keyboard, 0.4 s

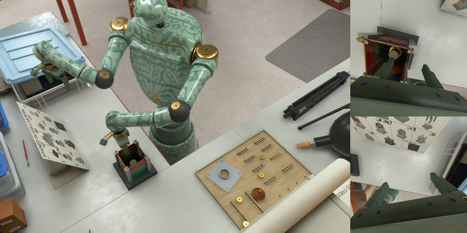R -611 1021 1064, 0 100 0, -87 0 50, 110. L -286 1193 794, 0 100 1, -56 0 83, 74. Base. Camera 2142, -2 77 64, 100 2 0

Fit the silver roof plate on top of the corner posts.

L> d51 r50 s8
